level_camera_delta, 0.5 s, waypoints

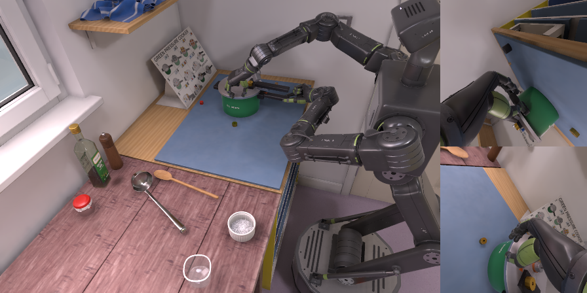R 26 711 1124, 3 98 20, -99 1 11, 30, tips 15 24 124, 24 69 125, 6 70 125, -10 40 66, -22 39 60. L 247 762 1142, -89 30 34, -42 -27 -87, 23, tips 15 -27 124, 24 -64 125, 6 -67 125, -10 -43 56, -22 -42 51. Base. Camera 877, -5 67 74, 100 7 0

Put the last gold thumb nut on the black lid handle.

R481597476507464501499t500500500i501500500m500499501r500500500l500500499 L500499500500500500485t499488497i499502499m500510496r500500500l500500500 B500500500
